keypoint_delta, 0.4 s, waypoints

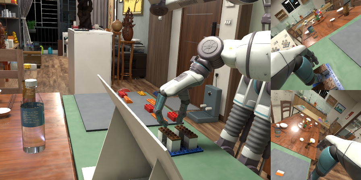R -94 -116 1279, 0 100 0, -98 0 -18, 119, tips 21 -14 152, 30 130 154, 6 130 155. L 133 304 818, 0 100 1, 94 0 35, 36, tips 21 -30 153, 34 -86 154, 9 -86 155. Camera 398, 1 25 97, 100 -5 0

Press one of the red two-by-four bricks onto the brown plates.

R500501501 L529502648502502498492500499t500500500i500499500m500500500
